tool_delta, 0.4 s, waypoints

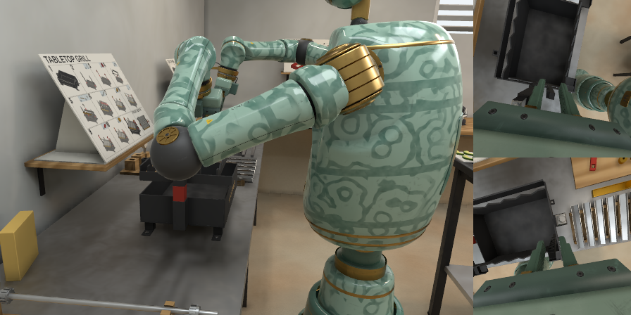R -60 202 1278, -24 97 2, 10 0 100, 28. L -86 204 958, 2 92 40, 99 3 -11, 28. Base. Camera 484, 1 27 96, 100 -3 0

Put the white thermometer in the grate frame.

R513511437499502502500 L513495428504500493500 B500500500
